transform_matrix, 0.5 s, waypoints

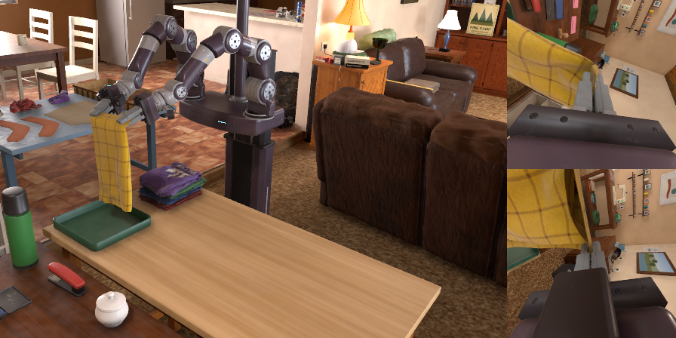R 671 -57 1192, 91 20 -35, 36 -1 93, 6. L 668 74 1197, 92 -18 -34, 35 0 94, 7. Base. Camera 1645 1269 1711, -75 -52 -40, -58 81 5
right matrix: -0.187 0.358 0.915 0.671 0.979 -0.010 0.203 -0.057 0.082 0.934 -0.349 1.192; gripper: 0.006
left matrix: 0.172 0.347 0.922 0.668 0.983 -0.004 -0.182 0.074 -0.060 0.938 -0.342 1.197; gripper: 0.007
base: 0.000 0.000 0.000

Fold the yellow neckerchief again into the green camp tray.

right matrix: -0.187 0.357 0.915 0.672 0.979 -0.010 0.204 -0.057 0.081 0.934 -0.347 1.192; gripper: 0.000
left matrix: 0.173 0.347 0.922 0.669 0.983 -0.003 -0.183 0.074 -0.061 0.938 -0.342 1.196
